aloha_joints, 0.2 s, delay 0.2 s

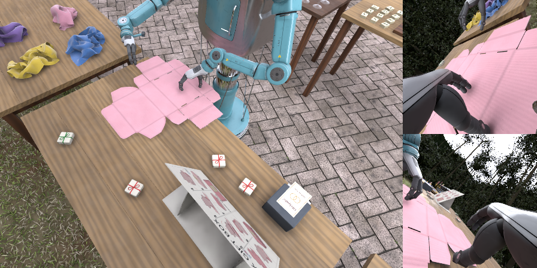R joints 22 33 -21 66 124 -58 -99, 502 -211 867, 30 61 -74, 36 64 68, 62, tips 15 8 125, 21 86 125, 4 85 125. L joints 21 32 -70 115 -9 -61 54, 343 50 800, 10 -5 -99, -90 43 -11, 83, tips 15 3 125, 21 -96 125, 5 -95 125. Torso joints 365. Base. Camera 900 717 1669, -39 -39 -83, -75 65 4
[0.359, 0.555, -1.216, 2.008, -0.150, -1.070, 0.948, 0.87, 0.015, 0.003, 0.125, 0.021, -0.096, 0.125, 0.005, -0.095, 0.125, 0.391, 0.583, -0.364, 1.150, 2.166, -1.017, -1.721, 0.65, 0.015, 0.008, 0.125, 0.021, 0.086, 0.125, 0.004, 0.085, 0.125, 0.365, 0.000, 0.000, 0.000]

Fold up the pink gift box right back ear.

[0.198, 0.582, -1.174, 1.956, -0.545, -0.830, 1.140, 0.87, 0.015, 0.002, 0.125, 0.021, -0.097, 0.126, 0.005, -0.096, 0.125, 0.514, 0.427, -0.359, 0.780, 2.171, -1.179, -1.972, 0.65, 0.015, 0.008, 0.125, 0.021, 0.086, 0.125, 0.004, 0.085, 0.125, 0.365, 0.000, 0.000, 0.000]
